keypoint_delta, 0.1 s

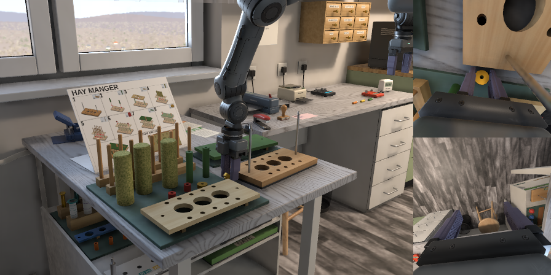R 759 210 1533, 0 100 0, -82 0 -58, 94. L 73 481 1127, -4 100 -4, 64 0 -77, 30. Base. Camera 1253, 0 30 95, 100 0 0

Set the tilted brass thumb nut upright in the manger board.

R500500500 L500482500494500506504500494 B500500500
